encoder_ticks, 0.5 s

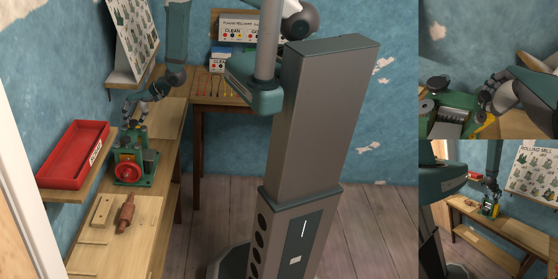R joints -60 57 119 -43 19, 299 462 189, -7 27 -96, 71 69 14, 21, tips 7 29 123, 26 64 125, 5 65 125. Torso joints 936. Base. Camera -802 640 890, 75 -32 -58, -38 -93 2
1367,2700,3399,1559,2269,21,7,29,123,26,64,125,5,65,125,936,0,0,2048

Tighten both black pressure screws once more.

1375,2728,3416,1466,2437,5,25,59,110,21,45,118,5,50,118,936,0,0,2048
